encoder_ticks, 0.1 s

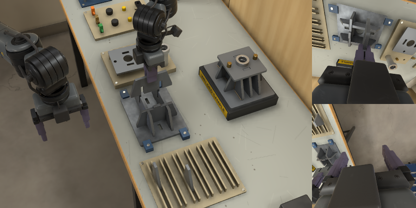R joints -6 4 -25 112 3 -105 23, 355 -102 246, 0 0 -100, 0 -100 0, 94. L joints -33 14 -13 119 -31 -82 -39, 199 179 157, 1 0 -100, -100 -2 -1, 8. Torso joints 745. Base. Camera 990 -113 1070, -59 23 -78, 37 93 -1
1979,2089,1760,3321,2077,854,2311,94,1668,2212,1898,3405,1693,1117,1604,8,745,0,0,2048

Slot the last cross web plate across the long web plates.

1980,2089,1760,3321,2077,854,2311,94,1672,2236,1873,3393,1700,1129,1616,0,746,0,0,2048
